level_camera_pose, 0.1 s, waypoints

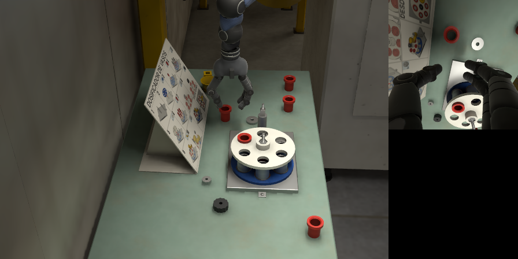R 89 1062 1568, 1 100 0, 100 -1 6, 49, tips 0 -37 176, 15 35 178, -15 35 178. Base. Camera 2009, -2 60 80, 100 3 0
R522765642501600500600499506049t500500500i500500500m500500500 B500500500

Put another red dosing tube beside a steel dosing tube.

R519769654501600500600499495049t500501500
